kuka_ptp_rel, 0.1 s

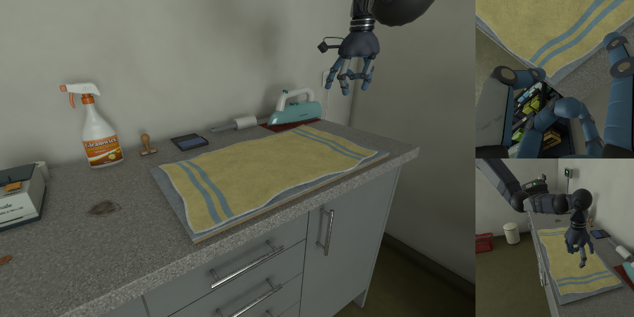R joints 21 37 71 0 -107 45, 470 -180 1123, 2 -1 -100, 41 -91 2, 70, tips 0 -28 147, 86 0 147, 0 59 147, 21 0 95. Torso joints 641. Base. Camera -209 248 1267, 89 -10 -43, -14 -99 -5

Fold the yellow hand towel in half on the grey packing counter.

PTP_REL {A1 -0.03, A2 0.04, A3 -0.05, A4 0.04, A5 0.02, A6 -0.01}
GRIP(69.9)
SET_base({forward 1.3, left -9.3, turn_left 1.33})
